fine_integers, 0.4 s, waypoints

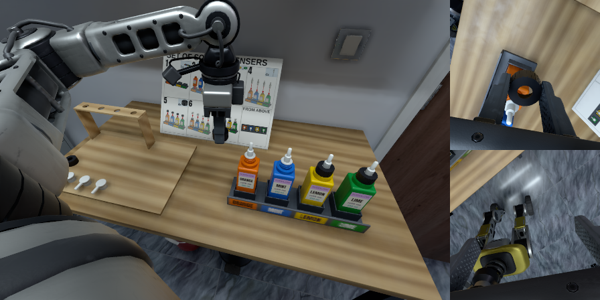R 310 -211 444, 0 0 -100, 0 -100 0, 110. L 379 268 208, 0 1 -100, 84 55 0, 34. Base. Head 37 42. Camera 107 50 470, 59 45 -67, 60 -80 0
30986,-21136,44392,31411,-5,11,11000,37929,26842,20827,-14900,-27613,-64,3353,0,0,0,6454,7346

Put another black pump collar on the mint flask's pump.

30988,-21169,44419,31419,-6,6,11000,44597,12778,21360,-9915,-29789,-18,2153,-19,1,-2,6430,7327
